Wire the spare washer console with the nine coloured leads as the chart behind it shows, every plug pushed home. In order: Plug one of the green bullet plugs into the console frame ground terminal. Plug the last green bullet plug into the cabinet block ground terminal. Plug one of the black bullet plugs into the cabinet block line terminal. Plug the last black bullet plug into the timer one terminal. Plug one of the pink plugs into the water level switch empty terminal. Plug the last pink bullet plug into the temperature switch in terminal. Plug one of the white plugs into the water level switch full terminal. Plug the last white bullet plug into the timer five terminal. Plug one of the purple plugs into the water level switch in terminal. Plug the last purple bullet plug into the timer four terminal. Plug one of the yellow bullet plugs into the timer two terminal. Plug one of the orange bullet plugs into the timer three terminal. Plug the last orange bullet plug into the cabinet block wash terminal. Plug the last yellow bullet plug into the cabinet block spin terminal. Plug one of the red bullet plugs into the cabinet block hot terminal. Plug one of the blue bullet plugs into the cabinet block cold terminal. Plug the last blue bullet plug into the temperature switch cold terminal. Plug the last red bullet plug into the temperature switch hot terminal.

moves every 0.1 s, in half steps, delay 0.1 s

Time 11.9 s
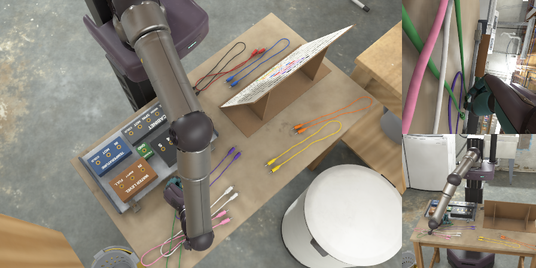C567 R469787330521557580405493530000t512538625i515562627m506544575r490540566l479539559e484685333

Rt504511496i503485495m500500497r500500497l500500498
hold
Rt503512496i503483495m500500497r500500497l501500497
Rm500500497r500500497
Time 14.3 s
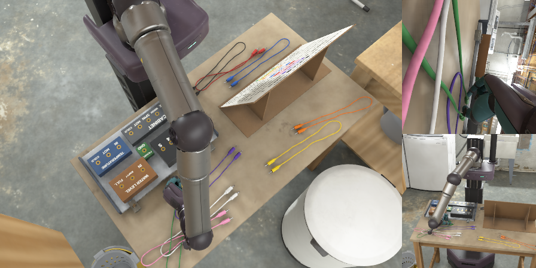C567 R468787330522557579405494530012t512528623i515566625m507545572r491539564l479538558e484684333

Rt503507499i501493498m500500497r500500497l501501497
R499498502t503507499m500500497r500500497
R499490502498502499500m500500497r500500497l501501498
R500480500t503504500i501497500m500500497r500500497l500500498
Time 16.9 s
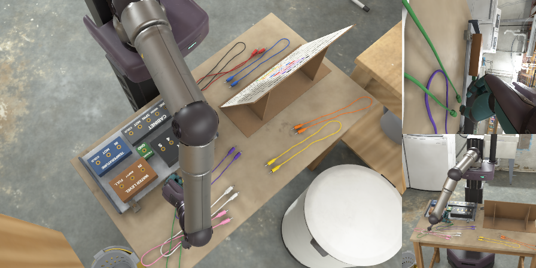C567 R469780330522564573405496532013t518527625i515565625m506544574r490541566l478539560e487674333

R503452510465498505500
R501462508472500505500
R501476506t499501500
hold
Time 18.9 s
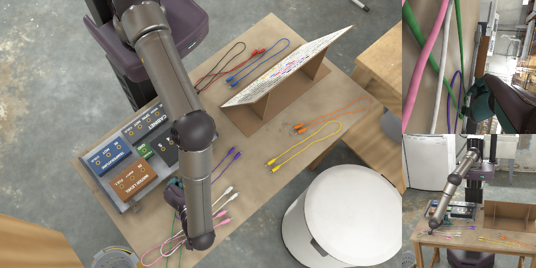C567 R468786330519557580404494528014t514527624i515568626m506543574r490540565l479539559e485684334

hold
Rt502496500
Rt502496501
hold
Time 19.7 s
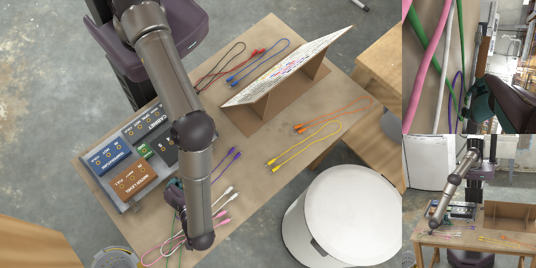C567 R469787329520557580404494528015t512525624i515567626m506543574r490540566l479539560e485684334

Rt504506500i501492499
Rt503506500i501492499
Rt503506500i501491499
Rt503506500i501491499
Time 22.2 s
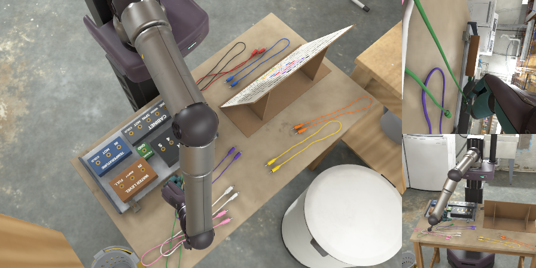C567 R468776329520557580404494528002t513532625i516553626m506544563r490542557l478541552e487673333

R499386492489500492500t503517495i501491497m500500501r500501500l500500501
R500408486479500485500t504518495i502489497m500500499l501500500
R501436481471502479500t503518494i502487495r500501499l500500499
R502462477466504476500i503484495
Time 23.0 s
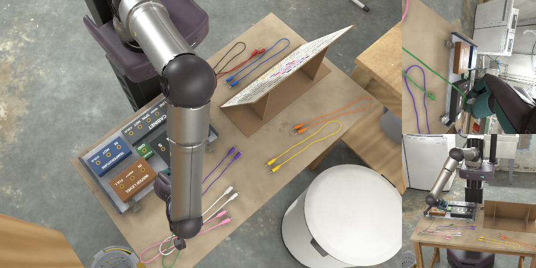C567 R469753323534571561406520528001t513534625i516555626m506545564r490543557l478541551e486638339

R509496477458508473500m500500502
R511496478459510476500t502515496i501492498m500500501
R509496480459510476500t502516495i501491497m500500499
R510496483457512477500t503518495i502489497r500501499l500500499
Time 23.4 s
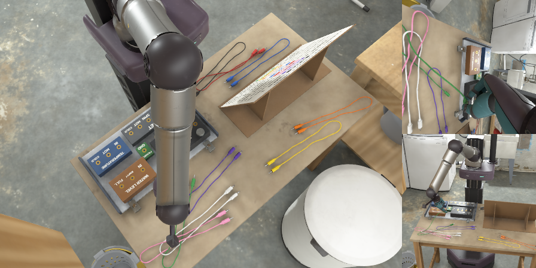C567 R472752318548578542412541525002t514532626i516554626m506545565r490542558l478541552e480626342

R509496484457514477500t503519494i502486496
R510496485458516480500i503483494m500500499
R508496489459518481500t503517494r500500499
R506498492458522483500
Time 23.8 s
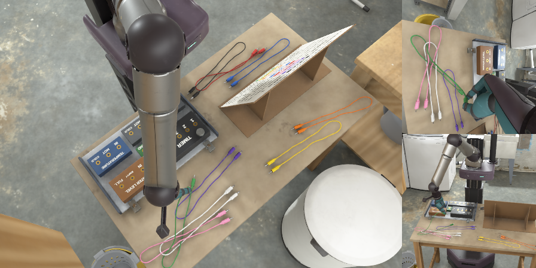C567 R474752314560578519420557519000t514535625i516556627m506545564r490543557l478541551e473618345

R502498494459526486500t502515495i502485495
R497498500461528489500t503516494i503483494
R493498507463532493500t502515495i502485495
R485496514465534497500t503516495i503484495
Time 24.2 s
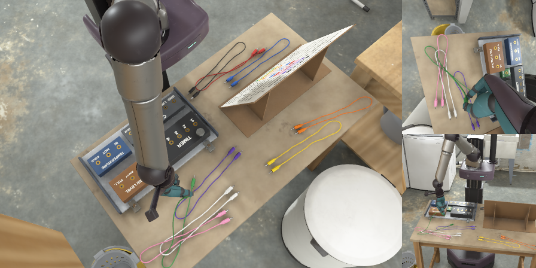C567 R476752311568573492428568514000t513536625i516556627m506545563r490543556l478541551e464613346

R479496522469538502500t502512496i501488496
R471496531471538509500t502510497
R467496540475540514500t502509497i501490497m500500501r500500501
R461496548481540521500m500500502l501500501
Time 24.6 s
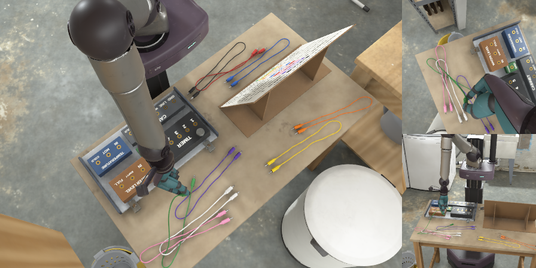C567 R472751313563569465431571516001t513534625i516555626m506545563r490543556l478541551e453610347

R455496556485540524500t503512497r500499502
R452496564491538530500t503513497l500500502
R447496571496536534500m500500501e590500512
R447496575498532538500t502514496e602506516
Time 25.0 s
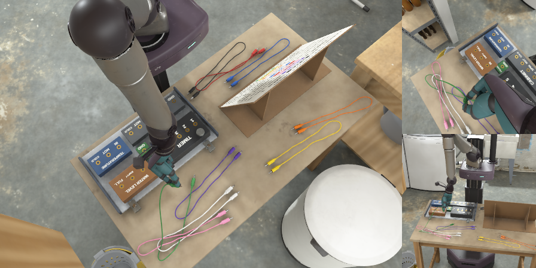C567 R465751321543572446427563526002t513533625i516554626m506545565r490542558l479541552e456610347

R443496577501530540500t503515495i502491497m500500499r500501499l501500499e603512517
R443496580504528542500t503517495i502490497e597518515
R443496580507526542500i502489496m500500498r499501498l500500498
R446498579510522544500t503518495i502487496
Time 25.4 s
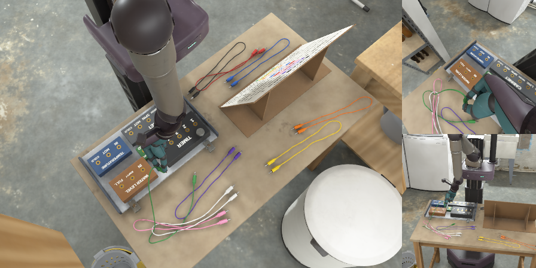C567 R455751333516579440420546539001t513533625i517554626m506545565r490543558l479541552e472611350

R448502576512520545500t503519494
R453504570514516546500m500501499
R460508563514514546500
R462522557513510541500
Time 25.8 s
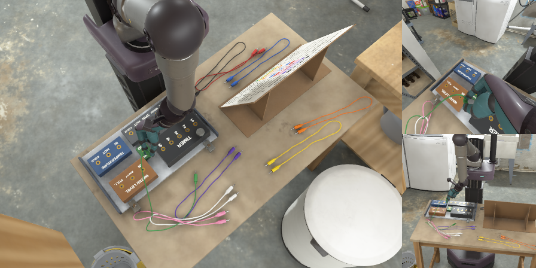C567 R445751346488583445417522551000t512534625i518555627m506545563r489543556l478541551e483618349

R463542555511508530500
R469562544508506520500t505514496i500489497
R478576528t505510497i500492497m500499501
R490578515m500499502r500500501l501500501
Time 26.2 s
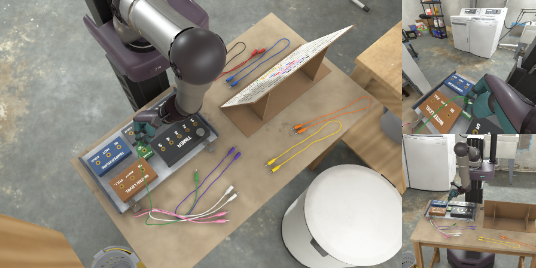C567 R438757355469582451417502556001t512534625i517555627m506545563r489543556l478541551e492632344

R495568507
R498550503t504514496
Rt503513497
Rm500500501r500499501l500500501
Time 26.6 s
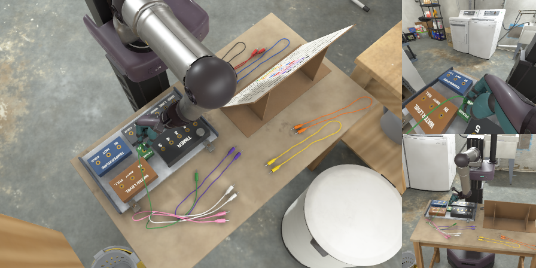C567 R437768357467581452418500557002t514532625i517553626m506544565r490543557l478541552e496647341

hold
hold
R498506503500500493500
R495510507500500486500
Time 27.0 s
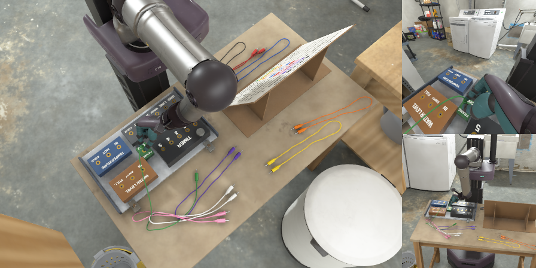C567 R437770357467581452418500557002t514532625i517553626m506544565r490542558l478541553e496649341

R493514510500500483500
R495514511500500483500
R496512509500500486500
R498510506
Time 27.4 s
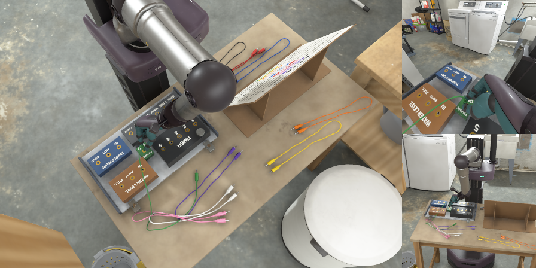C567 R437772358474584452418507557002t514532625i517553626m506544566r490542558l478541553e496649341

R498508503
R499506502
Rt502514496
Rt502515496i501492498m500500499r500501499l501500499
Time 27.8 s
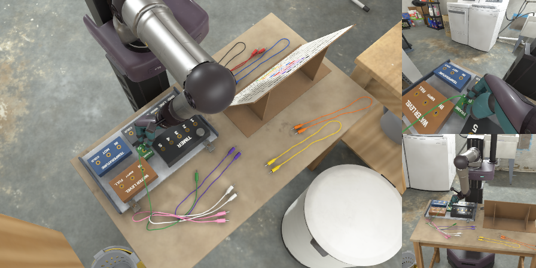C567 R437773359477585452418510557002t514532626i517553626m506544566r490542558l478541553e496649340

Rt502517495i501491497m500500498r500501498
Rt502518495i501490497
Rt502519494i502487496l500500499
Ri502484495
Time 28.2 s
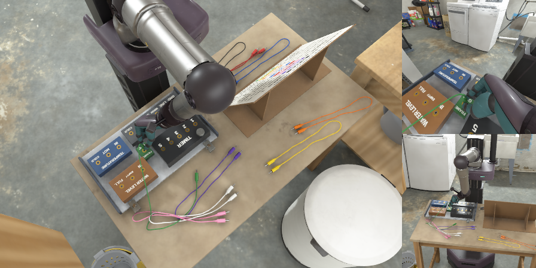C567 R437773359477585452418510557000t515535625i517556627m506545564r490543557l479541552e496649340

Rt501518494i502483494m500501499
Rr500501499l500501499
R498500499
R498496499i502486495
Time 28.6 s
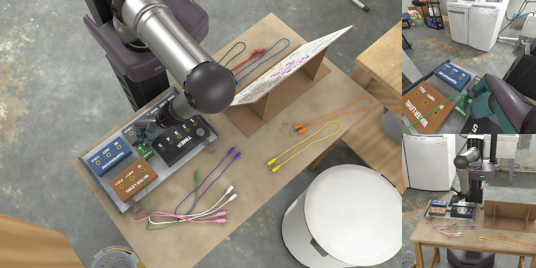C567 R437773359477585452418510557001t515534625i517554626m506545563r490543556l478541551e496649340

R498492499
R500494500
R500498500t503516495i502490497
R500504500t503511497i501492498l501499501
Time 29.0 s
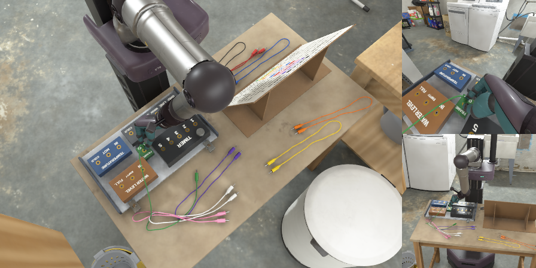C567 R437773359477585452418510557001t513534625i516554626m506545563r490543556l478542551e495648340

R500508500m500499501r500499501
R500508500t503512497m500499502r500499502l501499502
Rt502513496
R500506500500500500500t502514496
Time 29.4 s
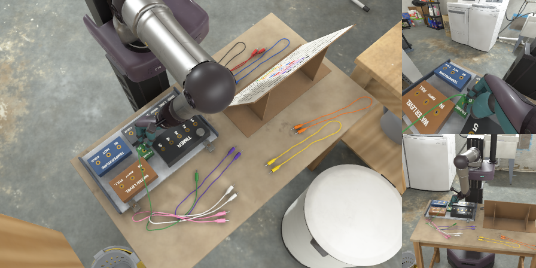C567 R437773359477585452418510557001t514534625i516555627m506545564r490543557l478541552e496649340

Rt502516495i502489497r500500499
Ri502487496m500500499l500501499
R500504500t501516495i502486496
Rt501517494i502484495m500501498r500501499
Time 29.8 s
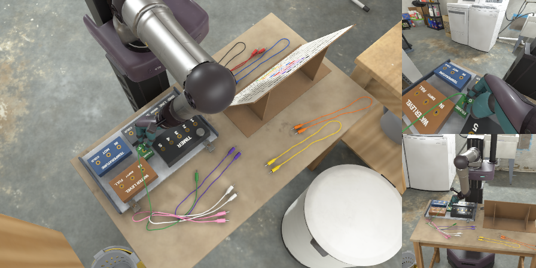C567 R437773359477585452418510557000t515535625i516556627m506544564r490542557l478541552e496649340

Rt501518494l500500499
hold
hold
R500498500
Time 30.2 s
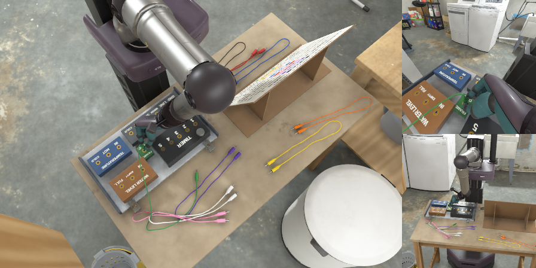C567 R437773359477585452418510557001t514535625i516555626m506545563r490543556l478542551e496649340

R500492500
R496492502
R491494506t502516495i502487496r500500499
R491502506t502512497i502490497
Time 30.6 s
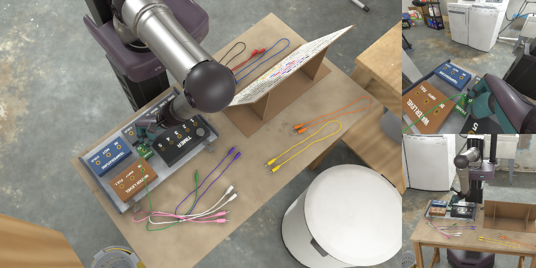C567 R437773359477585452418510557001t513535625i516555626m506545563r490543556l478542551e495648340

R494506505t502510497i501491497m500499501r500499500l501500501
R496508502m500499502r500499501
R497508500t503512497r500499502l501499502
Ri501493498m500500502
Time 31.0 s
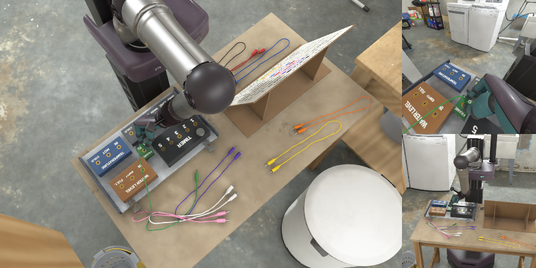C567 R436773359477585452418510557002t513532625i516553626m506545564r490542556l478542551e496650340

Rt502514496i501493498m500500501
Rt502516495i501492497m500500499r499501499l500501499
Rt503518495i502490497
Rt502518494i502489496
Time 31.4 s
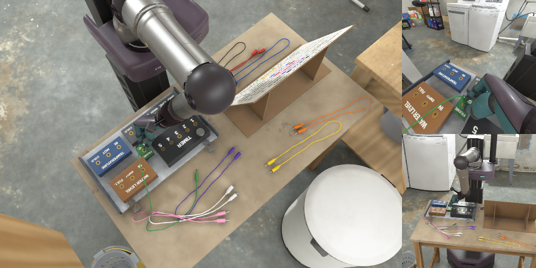C567 R436773359477585452418510557001t513533625i516554626m506544565r490542558l479541552e496650340

Rt502519494i502488496m500501499r500500499l500500499
Rt502519494i502486495
Rt502518494i502484494
hold
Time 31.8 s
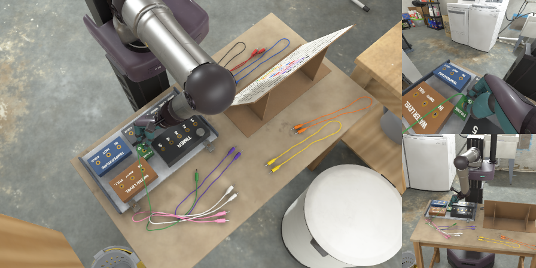C567 R436774359477585452418510557000t514535625i516556627m506545563r490543556l478542551e496650340

R500500500
R500494500
R502492501
R503492502t503515495i503485495
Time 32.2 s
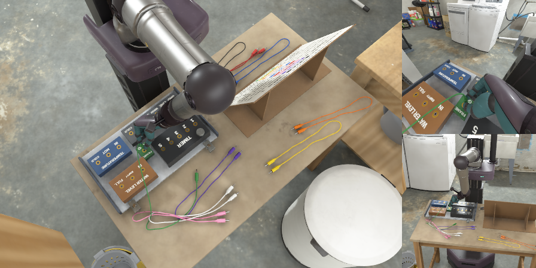C567 R436773359477585452418510557000t513536624i516556627m506545563r490543556l478542551e496650340

R505498503t503511497i502489497
R503504502t503509497i502490497m500499501l501500501
R502508501t502510497r500500501
R499508502t502511497m500499502
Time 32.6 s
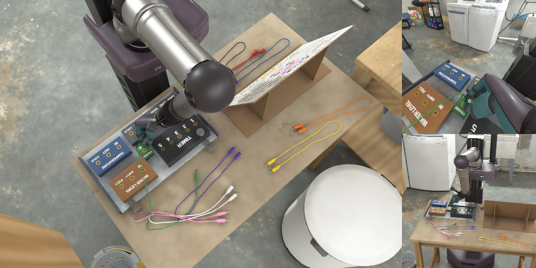C567 R437773359477585452418510557001t513535625i516556627m506545563r490543556l478542551e496649341

R499506502r500500501l500499501
hold
Rt502515496i501492497
Rt502516495i501491497m500501499r500500499l500501499
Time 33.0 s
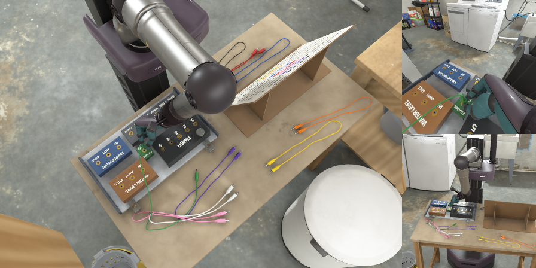C567 R437774360477585452418510557001t514533625i517553626m506544565r490543558l478541552e496650340

Rt502518495i501490497m500501498
Rt502519494i501489496
Rt503520494i502487496r500501499
Rm500500499
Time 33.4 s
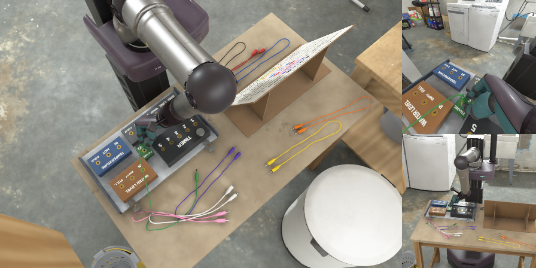C567 R437774360477585452418510557001t514534625i516555626m506545564r490542557l478542552e496650340

Rt502518494i502483494
Ri502482494
hold
R498498499
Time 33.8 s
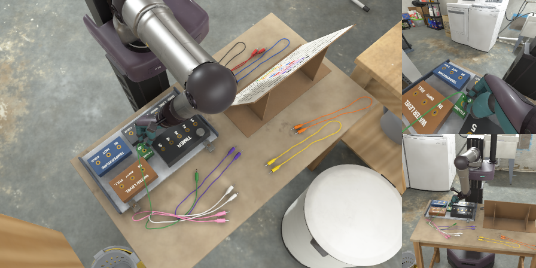C567 R437774360477585452418510557000t514536625i516556627m506545563r490543556l478542551e496650340

R498492499
R495492497
R492494494t502513496i502487496
R493500495t502509497i501490497
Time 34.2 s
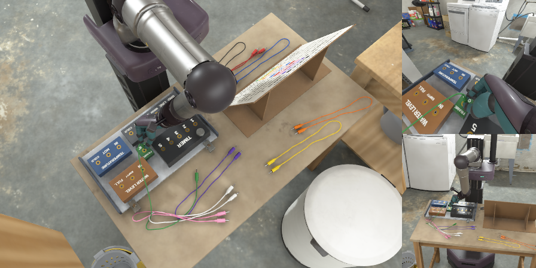C567 R437773359477585452418510557000t513536625i517556627m506545563r490543556l478542551e496649340

R495506497m500499502r500499501
R498510499t503511497l501499501
Rt503513497
hold
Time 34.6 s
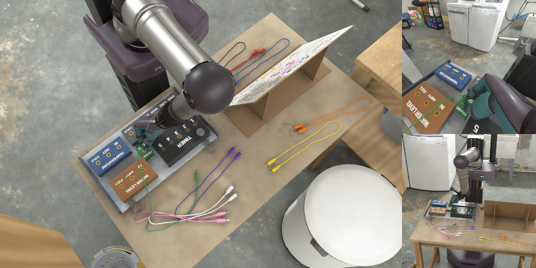C567 R436773358477585452418510557001t513533625i516554626m506544564r490542557l478541552e495649340

R500504500t502514496
Rt502515496i501490497l500501500
Rt502516495i502489497m500501499r500501499l500501499
Rt502517494i502488496
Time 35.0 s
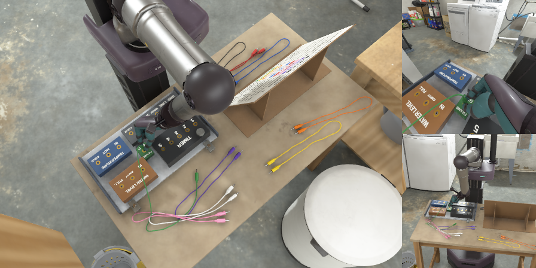C567 R436774358477585452418510557001t514533625i516554626m506544565r490542557l478541552e495650340

Rt502519494i502486496
Ri502484495m500500499
hold
R499496502t502516494i503485495
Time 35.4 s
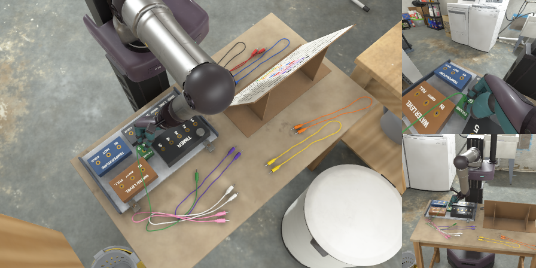C567 R436774358477585452418510557000t514535625i516555627m506545563r490543556l478542551e495650340

R499484502t501516495i502487496
R499478502t501515495
R497480500t502511497i501490497
Rt503507498i502491497m500500502r500499501l501500501
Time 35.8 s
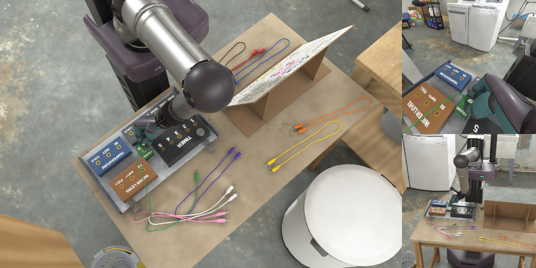C567 R437772358477585452418510557000t513535624i516556627m506545563r490543556l478542551e495648340

Ri501492498m500499503r500499502l501499502
Rm500499503r500499503
Rm500499503l500499502
hold
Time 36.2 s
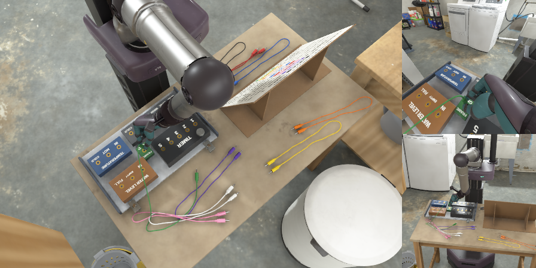C567 R436771358477585452418510557001t513533625i516554626m506544566r490542558l479541553e495646341

hold
R500486500t502512497i501492498
R504472498
R516460487498502499500m500500499
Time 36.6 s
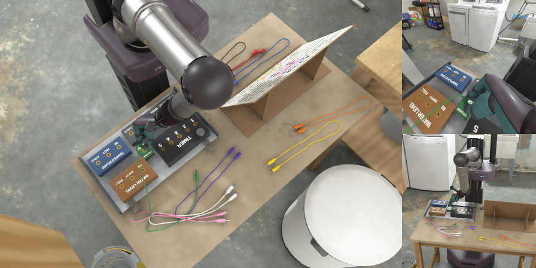C567 R437769358477585452418510557001t513534625i516555627m506544567r490542560l478540554e495646341

R533456474497506498500r500500499
R556464456493514495500
R577474439492524494500
R591484430490534493500t503512497i502490497l500500499
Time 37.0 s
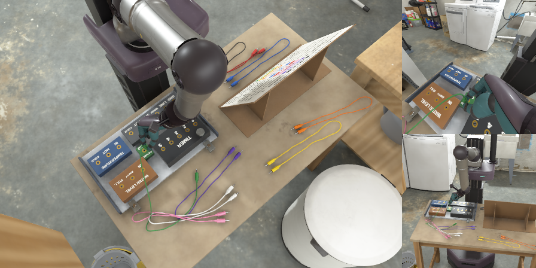C567 R443763353476584451421512560000t513535625i516556627m506544567r490542559l478540554e491635343

R595484428491540496500t503514496i502489497m500501499r500500499l500501499
R583468439492544497500t503515495i502488496m500501498r500501498l500501498
R560452457496544499500t503515495i502485495m500501498
R519442487497546500500t503516495i502484495m500500498r499501498
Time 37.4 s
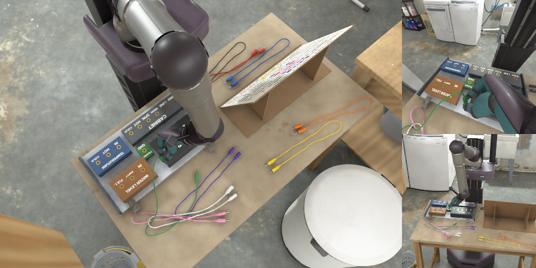C567 R458759342467582454437517576000t513536625i516557627m506545565r490542558l478541552e483628342

R480446515500546503500i503482494m500500498l500501499
R451458534504546505500
R439472545507544505500
R435484547508544506500t502513496i501488496
